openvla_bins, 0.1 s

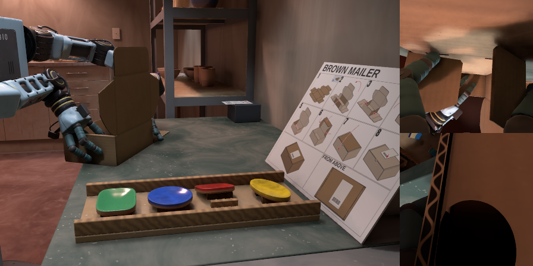R -272 53 940, 58 81 -2, 29 -19 94, 10, tips 18 -16 127, 19 10 125, -19 8 126, -19 -12 129. L -223 4 1160, -26 79 -55, 96 15 -25, 112, tips 19 95 113, 19 -41 133, -19 -95 112, -19 88 118. Base. Camera 306, 0 -97 -24

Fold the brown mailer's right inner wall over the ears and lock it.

128 127 128 129 128 128 0 128 128 128 128 128 128 128 128 128 128 128 127 129 126 131 128 128 128 255 128 128 128 128 123 127 128 128 128 128 133 125 128 128 128
